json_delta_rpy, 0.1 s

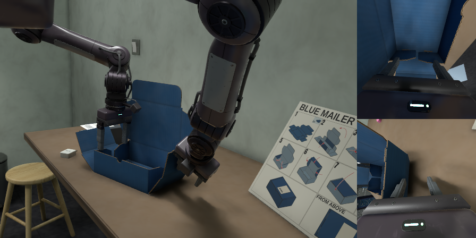R 462 -184 69, 45 54 -71, 18 -83 -52, 56. L 460 142 82, 0 11 -99, -100 -1 0, 91. Base. Camera -223 -714 427, 74 63 -23, 65 -76 4

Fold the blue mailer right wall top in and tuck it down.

{"right": {"position": {"x": -0.7, "y": 9.8, "z": 3.1}}, "left": {"grip": 0.84}}
